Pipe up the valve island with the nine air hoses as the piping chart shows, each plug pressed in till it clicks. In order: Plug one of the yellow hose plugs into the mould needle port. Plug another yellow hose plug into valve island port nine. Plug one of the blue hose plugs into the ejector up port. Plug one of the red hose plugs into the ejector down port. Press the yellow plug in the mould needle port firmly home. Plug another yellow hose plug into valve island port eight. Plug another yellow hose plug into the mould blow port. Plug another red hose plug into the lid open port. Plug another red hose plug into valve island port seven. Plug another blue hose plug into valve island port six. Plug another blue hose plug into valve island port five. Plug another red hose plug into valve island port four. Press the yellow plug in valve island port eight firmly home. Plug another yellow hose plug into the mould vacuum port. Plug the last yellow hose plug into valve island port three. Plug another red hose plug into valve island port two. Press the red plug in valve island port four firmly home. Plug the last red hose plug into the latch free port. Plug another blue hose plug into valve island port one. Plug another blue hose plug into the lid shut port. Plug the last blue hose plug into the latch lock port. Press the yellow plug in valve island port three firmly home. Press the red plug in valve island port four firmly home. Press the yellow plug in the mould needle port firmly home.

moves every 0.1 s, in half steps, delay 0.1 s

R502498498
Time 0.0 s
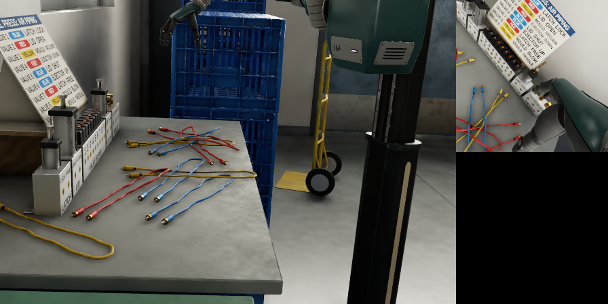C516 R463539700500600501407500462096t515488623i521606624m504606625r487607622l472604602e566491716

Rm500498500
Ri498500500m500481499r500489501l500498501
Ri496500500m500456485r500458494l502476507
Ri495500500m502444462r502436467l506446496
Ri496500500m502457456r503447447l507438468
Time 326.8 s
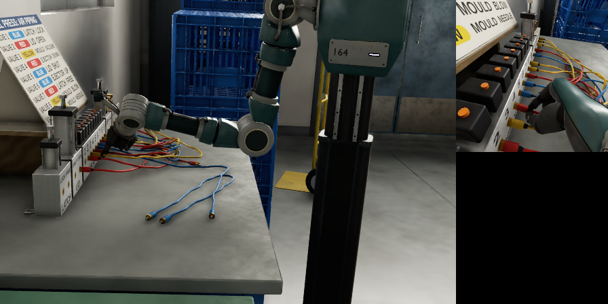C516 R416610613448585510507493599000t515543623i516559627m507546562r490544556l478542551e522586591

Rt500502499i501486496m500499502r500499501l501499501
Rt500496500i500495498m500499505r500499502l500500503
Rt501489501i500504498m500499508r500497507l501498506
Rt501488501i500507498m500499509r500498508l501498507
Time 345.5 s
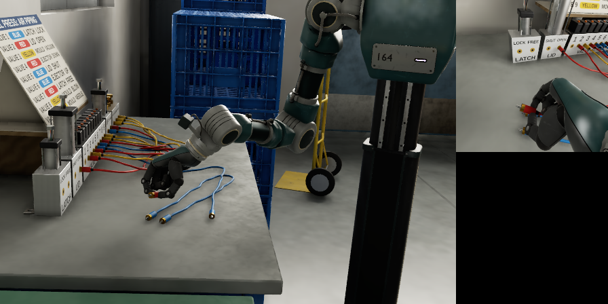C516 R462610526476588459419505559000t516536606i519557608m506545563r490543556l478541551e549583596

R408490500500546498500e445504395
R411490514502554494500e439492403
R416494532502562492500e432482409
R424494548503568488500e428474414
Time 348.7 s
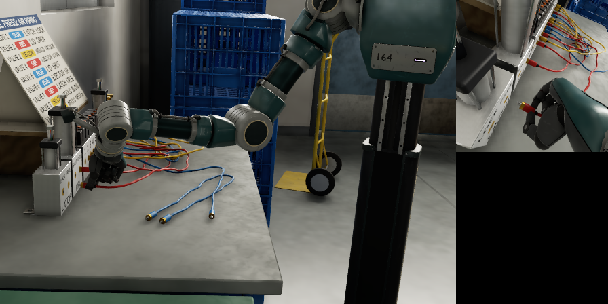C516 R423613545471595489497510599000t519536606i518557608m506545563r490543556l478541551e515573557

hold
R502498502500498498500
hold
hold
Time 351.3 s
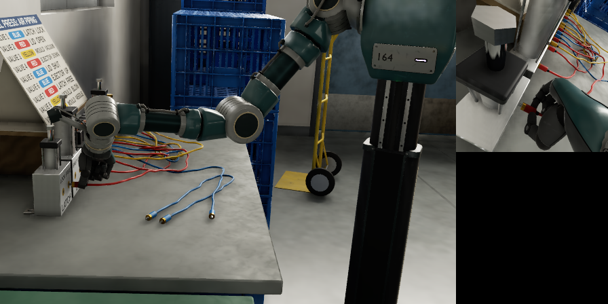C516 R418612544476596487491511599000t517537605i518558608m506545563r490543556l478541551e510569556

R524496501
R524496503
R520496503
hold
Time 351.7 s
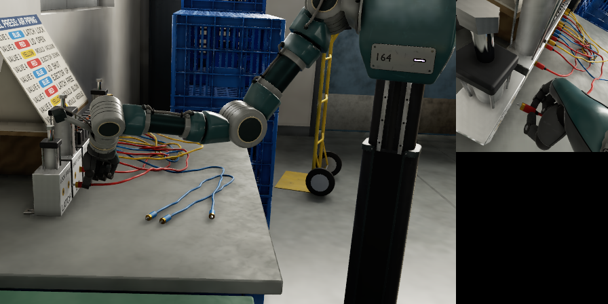C516 R421612544476596487491511599000t517536606i519558608m506545563r490543556l478541551e513571557

R506500500
hold
hold
hold
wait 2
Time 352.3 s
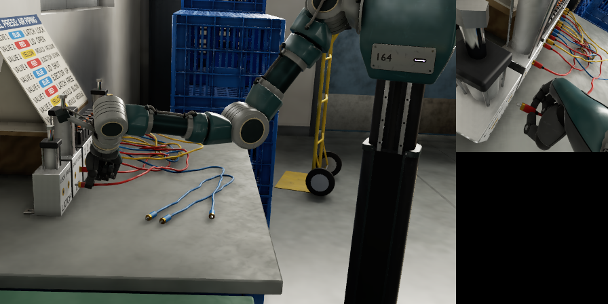C516 R422612544476596487491511599000t517536606i519558608m506545563r490543556l478541551e513572557

R500498502500504500500
R496498502502510500500
R492496502502512500500
R494496500500510500500i506474478
R496496500500506500500
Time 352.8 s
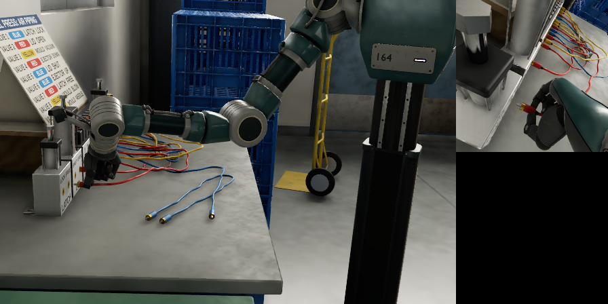C516 R421612544476596489496510599000t517536606i519558608m506545563r490543556l478541551e512570556

hold
hold
R504498502
hold
hold
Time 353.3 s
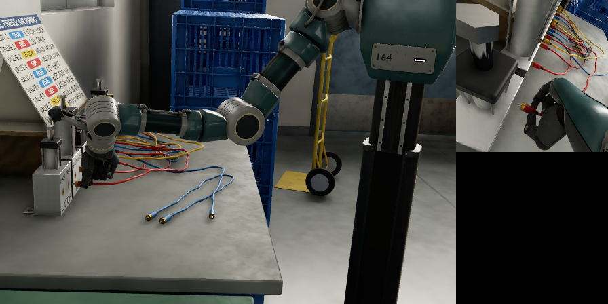C516 R420612544475596490498510600000t517536606i519558608m506545563r490543556l478541551e511569555

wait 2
R498498500498502500500
R492498500
R490498502
R490498502
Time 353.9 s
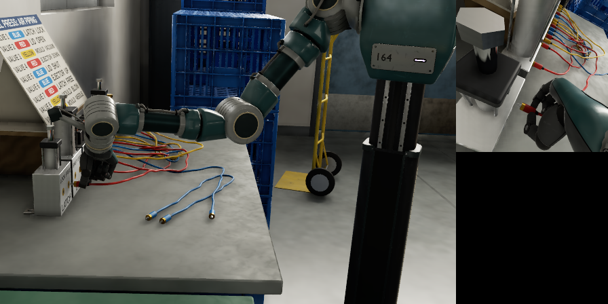C516 R419612544476596489499511599000t517536606i519558608m506545563r490543556l478541551e510568555

R492498500
R492496498
hold
hold
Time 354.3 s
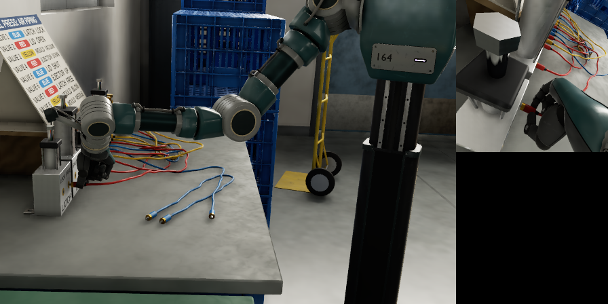C516 R418612544476597490499511599000t517537606i518558608m506545563r490543556l478541551e508567554

hold
R492494498
R486494497
R482494497
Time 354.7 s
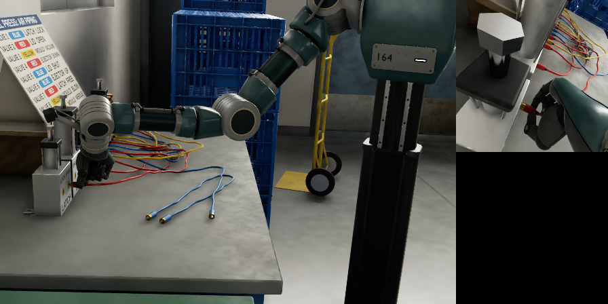C516 R417612544476597490500511599000t517537605i518558608m506545563r490543556l478541551e508566554

R478494495t506525483
R478494495
R476494495t505525481i506473479
hold
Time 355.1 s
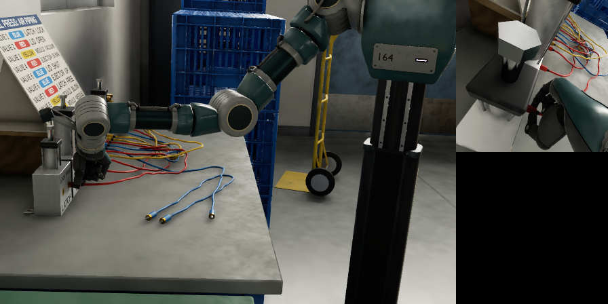C516 R415613544476597490500511599000t516538605i518559608m506545563r490543556l478541551e505564553

R486492495
R496494498
R504494500
R506494500
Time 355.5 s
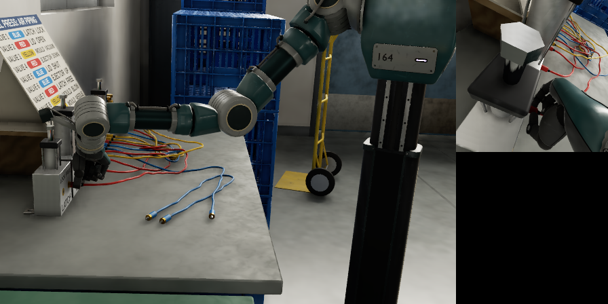C516 R415613544476596490500511599000t514538605i518559608m506545563r490543556l478541551e505564553

hold
hold
Rt505520487i504478486
R502492498t501507496i501491496
R502490500t500499500i500500501
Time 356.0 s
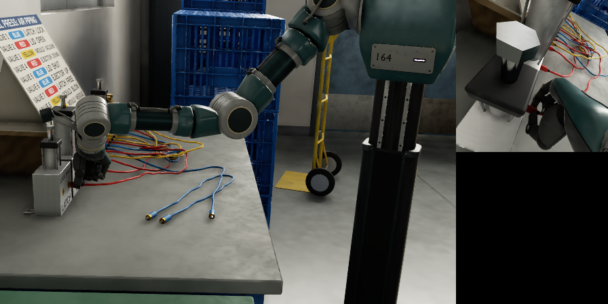C516 R415613544476596490500511599000t515538605i519559608m506545563r490543556l478541551e506565553

R506486500t500499500i500501500
R516468503500498502500t500498499i500501499
R530452503500492502500t500498500i500501499
R556454503502472504500t501494501i500505499m500499502r500499502l500499501e548546544
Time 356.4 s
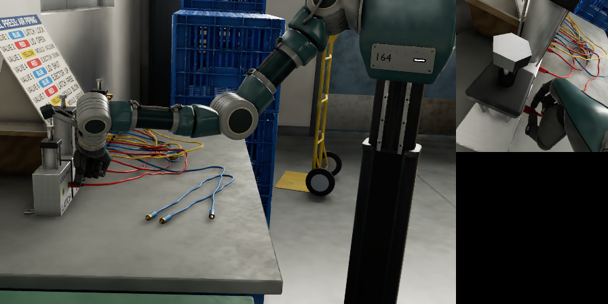C516 R416610544475596489499511599002t515537605i518561609m506545563r490543556l478541551e507566554

R580468498504452508500t501492502m500499505r500497503e575566570
R602490495503432512500t502493502m500499506r500498506l500499504e602574595
R611502489501418514500t501496500i499501499m500500506r500499504l501499504e613564613
R615514485501412516500t501499500m500500506r500500503l501499506e618546630
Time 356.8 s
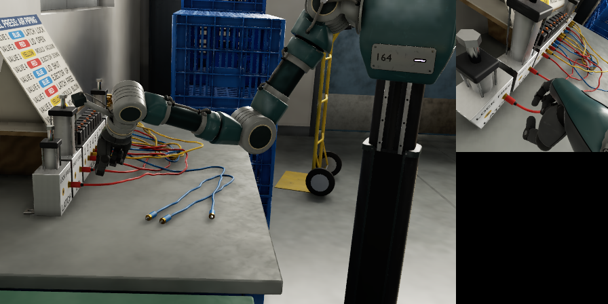C516 R430603543474595483470508595011t516529607i518566608m506544567r490540559l478540552e521578566

R615518483499410516500i499500500m500499505r500500502e612524639
R607520485495414514500t501500500m500499504r500500502l501500504e600502639
R597522487493422512500r500500502e580484630
R577528488494438510500r500500502e559476603
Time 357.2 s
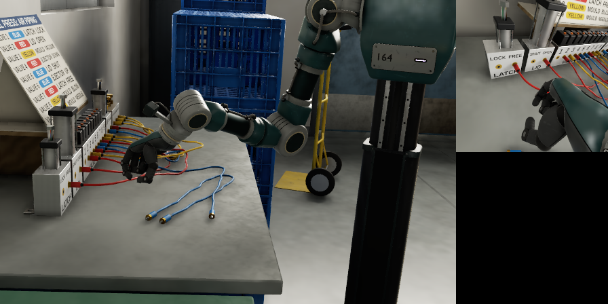C516 R450606540478593471425503566012t517528607i517566608m506544573r490540562l478539558e544584592

R555538491494458506500r500500502e541478572
R528534495496476504500r500500502
R512520497
R504504498
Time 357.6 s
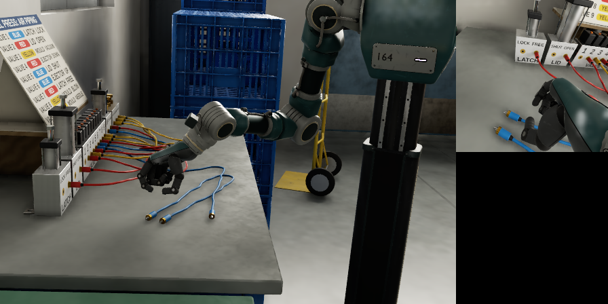C516 R464612537486591460405500533012t517528606i517566608m506543574r490540565l479539559e553580607

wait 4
R500500500
hold
R500500498
hold
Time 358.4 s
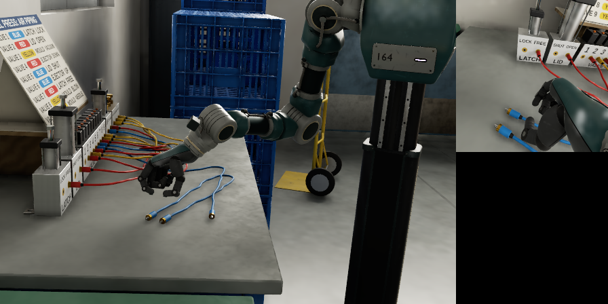C516 R465613537486591460405500532012t517528606i517566608m506543574r490540566l479539559e554580608

hold
hold
R497510488497500488500
R493522474493500476500
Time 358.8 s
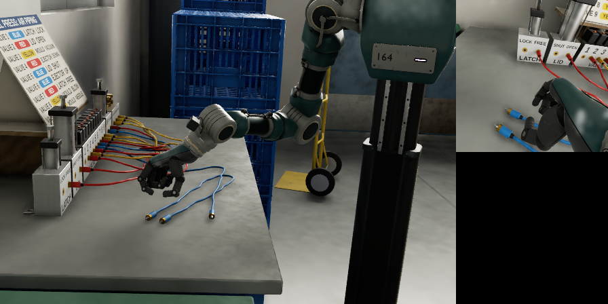C516 R464613537487591460405500532012t517528606i517566608m506543574r490540566l479539559e553580608

R492530466491500470500
R493534470491500474500
R497532480495500484500
R500528490
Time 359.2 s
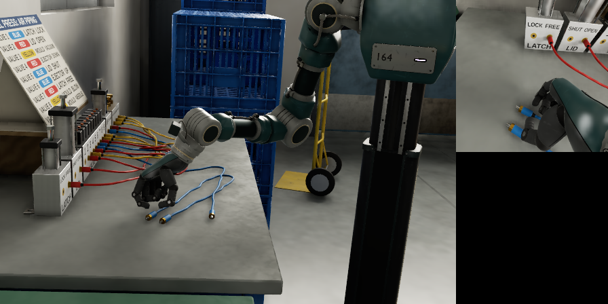C516 R463619531503589454407520531012t517528606i517566608m506543574r490540566l479539560e546581603

R500518498
R496508502
R496502504
R496504504
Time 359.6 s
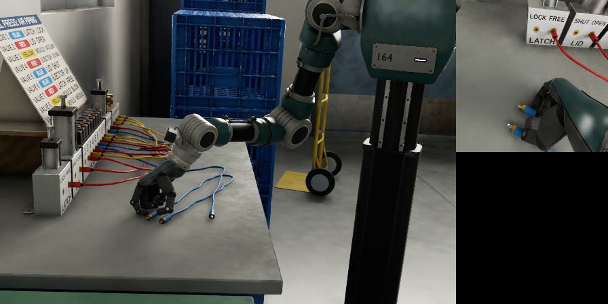C516 R462623530504589454407521531012t517528606i517566608m506543574r490540566l479539559e546581601

R494504504i500501500
R494504504
hold
R502506500i499503501
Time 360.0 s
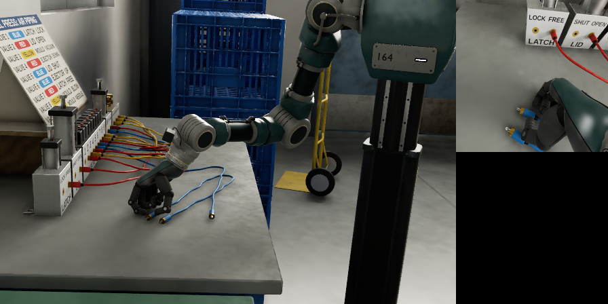C516 R461623531504589454407520531011t517528606i518564607m506543574r490540566l479539560e545581601

hold
Ri499504502
hold
hold
Rt500505500i500497501
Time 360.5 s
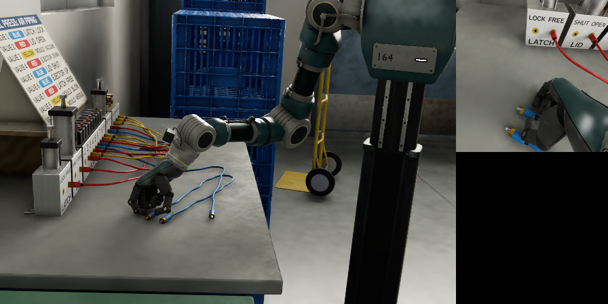C516 R461623531504589454407520531011t517528606i518565607m506543574r490540566l479539559e545581601

Ri500496501
hold
Rt500499500i501495500
Rt500497500i501495500
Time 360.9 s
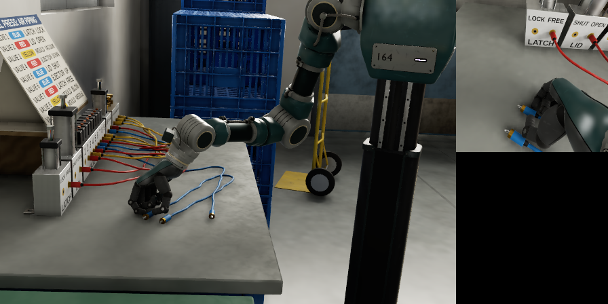C516 R461623531504589454407520531005t518532607i518562608m506543574r490540566l479539560e545581601

hold
Ri500496500
Ri500496500
Ri500496501
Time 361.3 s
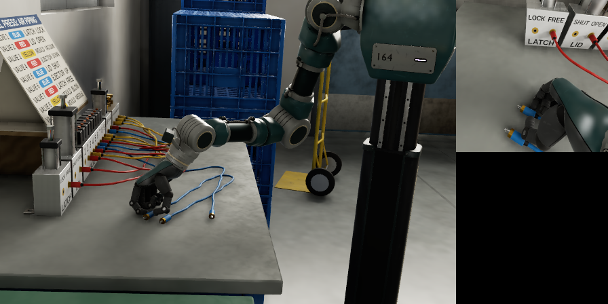C516 R461623531504589454407520531006t518529607i519556607m506543574r490540566l479539560e545581601

Ri500496500
Rt500503499i500499499
Rt501507497i501496497m500500498r500500498l500500498
Rt501511495i502493495m500500497r500500497
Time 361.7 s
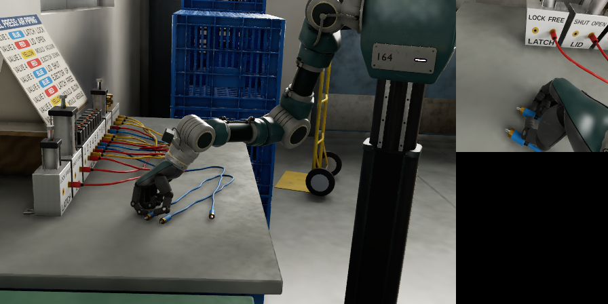C516 R461623531504589454407520531004t518530607i519554608m506543574r490540566l479539559e545581601

Rl501500497
R502498500i501491494m500500497r500500497
R502490500t500507496m500500497r500500497l501500498
R504476502496500500500m500500497l500500498
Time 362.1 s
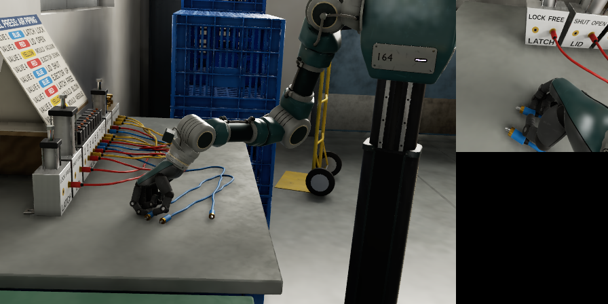C516 R461623531504589454407521531002t518533606i519556608m507543571r490540562l479539556e545581601

R504464504490502504500t500503497i502492495m500500497r500500497l500500498e503494518
R506456508486502503500t500500499i501494497m500500497l500500498
R506454508486502505500m500500497r500500497l500501498
R504462506490502504500m500500497r500501498l500501498
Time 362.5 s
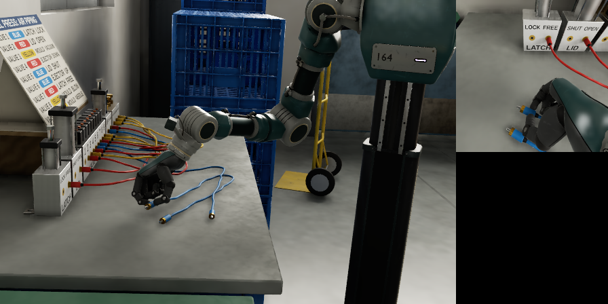C516 R462616532503586449407521531002t518533607i519556608m507543567r491540559l479540554e546580604

Rl500501498
R502494500
Rt499502498m500501498r499501499l500501499
hold
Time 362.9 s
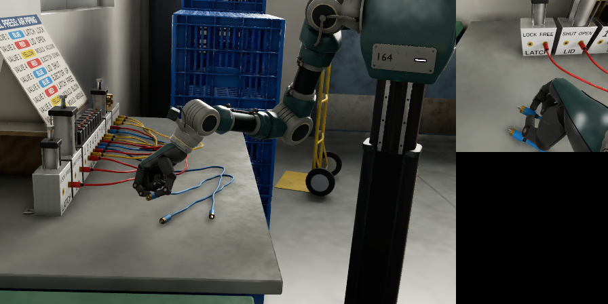C516 R462612532501584446407521531003t518532607i519556608m507543564r491541558l479541552e547580605

R502498504500502502500t499503498i501494496m500501499r499501499
R499496522504512506500t500508496i502490493m500500501r500501500
R498492546509526512500t501511494i503487491
R494488574517540519500r500501499e538502506
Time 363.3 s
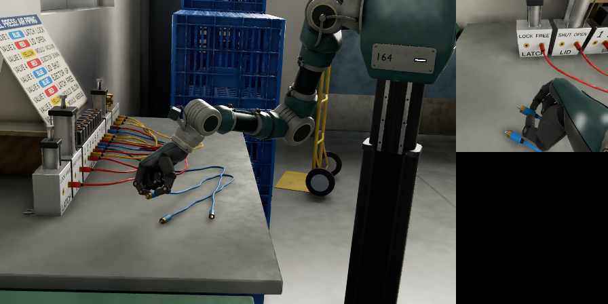C516 R461612534498584446408519533003t518532607i519556608m507544563r490542557l478541551e548580605

R494486594523552523500t501514492i504483489m500501499e523492525
R489486606529560523500t501517490i504481487e509490522
R487488609533564522500t502520487i505478484e506500500
R487488607535564518500t502523485i506476481e497506484
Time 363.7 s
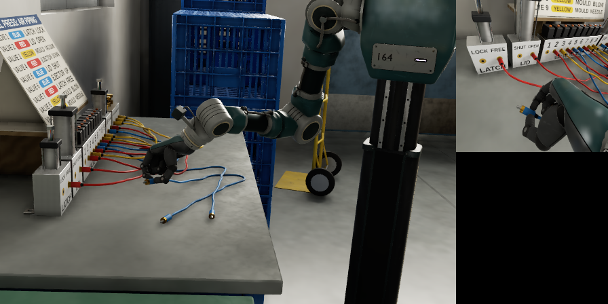C516 R458609554468589468426497567003t518533607i519556609m507545563r490542556l478542551e554580608

R489488608537566516500t502525482i506475478e485512473
R485488609540566510500t503528479i507473475e470512465
R477490605538566506500e454512456
R454496592534560502500e430506451
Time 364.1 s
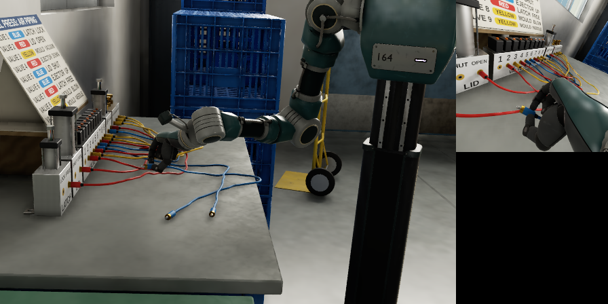C516 R455607578454589508462472588002t518533608i519556609m507545563r490542556l478542551e553581604

R430502573530550501500t503527479e408498448
R408508546520534499500e398488449
R399514519510518498500e402480451
R404514503
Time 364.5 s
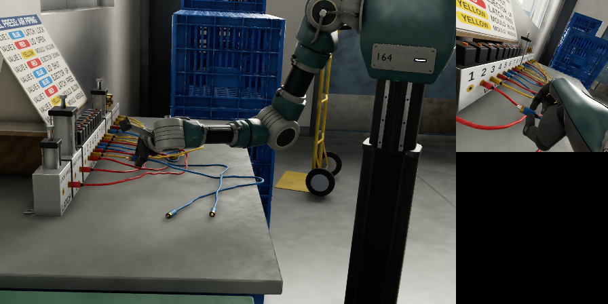C516 R440608592461585536489457590002t518534608i518556609m507545563r490542556l478542551e537581595

R414514496
R430510495
R446508495
R472504499
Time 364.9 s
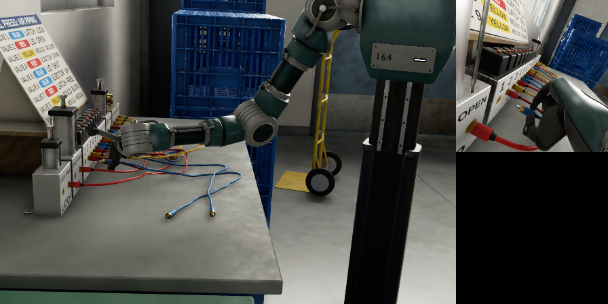C516 R423611592462584538491456589002t518534608i518556609m507545563r490542556l478542551e522577586

R492500500
Rt502523483i506474478m500500499r500501499l500501499
Rt501519487i505477482m500501498r500501498l500501498
Rt500515490i504481486
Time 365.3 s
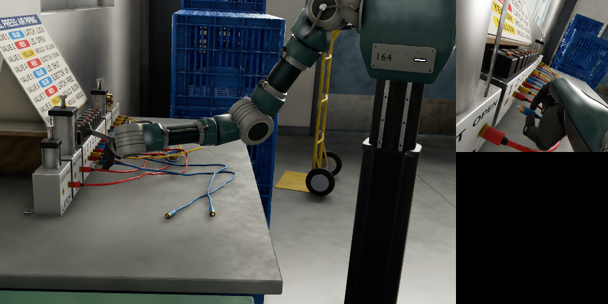C516 R421611592461584537490456589002t518534608i519556609m507545562r490543556l478542551e519575585

Rt500512492i503483488m500500499
Rm500499501
hold
R500498500r500500501l500499501
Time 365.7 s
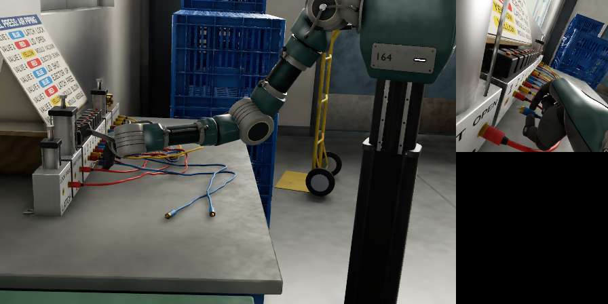C516 R421612591461584537490456589003t518533608i519556609m507545561r490543554l478543549e519575585

R494498500500502500500
R484496497500504500500
R480496495500506500500
R480496497
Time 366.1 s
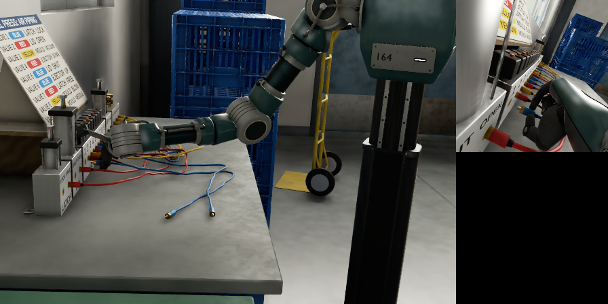C516 R419612591462584538492456590002t518533608i519556609m507545562r490543555l478542550e517575583

R484496499
R488496499500500500500
R492498498
R490496498t501514492i503482487
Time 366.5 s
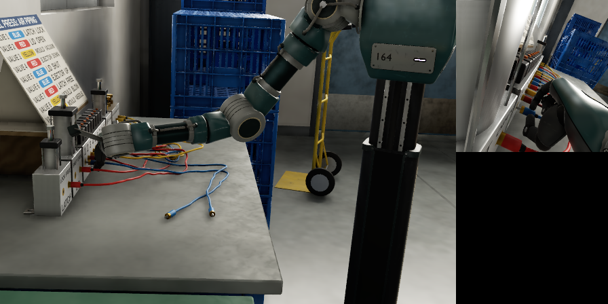C516 R416611591463585539493456590002t518533608i519556609m507545562r490543555l478542550e513572580

Rt502517490i504480484m500500501
R494498496t503519487i505478481
Rt503522485i506476479
Rt504524483i507474476
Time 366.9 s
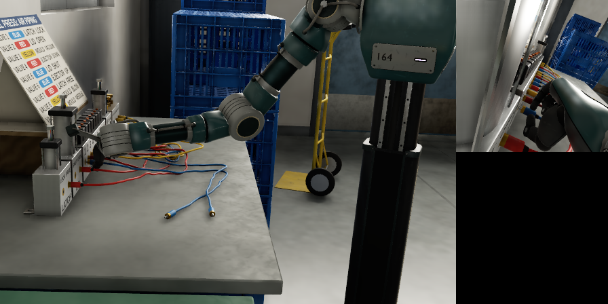C516 R415611591463585539493456590002t517533607i518556609m507545563r490543555l478542550e512572579

Rt504527480i507472473
hold
hold
Rt504526481
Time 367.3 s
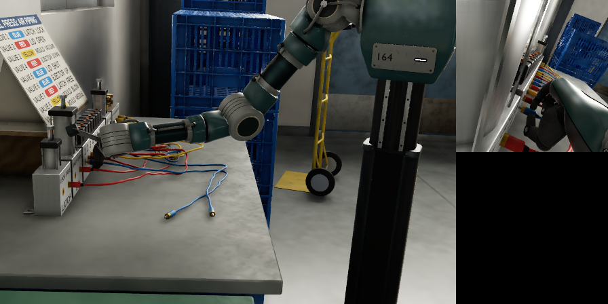C516 R415611591463585539493456590002t517534607i519556609m507545563r490543555l478542550e512572579

hold
R492496498
R488496495
R482494493
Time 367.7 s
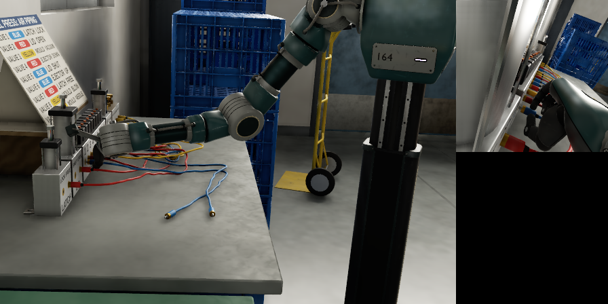C516 R414611591463585539493456590002t517534607i519557609m507545563r490543555l478542550e512572579

R480494493
R476494493
R478496493
R484498493t507525480i507472475
